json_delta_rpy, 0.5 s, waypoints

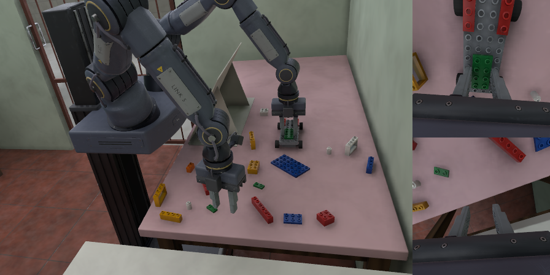R 382 -379 836, 0 0 -100, 96 -27 0, 38. L 520 70 788, 0 0 -100, 100 0 0, 31. Base. Camera 571 -1009 1417, -27 82 -50, 96 24 -14

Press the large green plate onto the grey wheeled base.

{"right": {"position": {"x": 0.4, "y": 0.1, "z": 0.3}, "rotation": {"roll": -0.1, "pitch": 0.0, "yaw": 0.0}}, "left": {"position": {"x": -0.6, "y": 0.5, "z": 0.9}, "rotation": {"roll": 0.1, "pitch": 0.1, "yaw": 0.0}, "grip": 0.42}, "base": {"forward": 0.1, "left": 0.0, "turn_left": 0.0}}
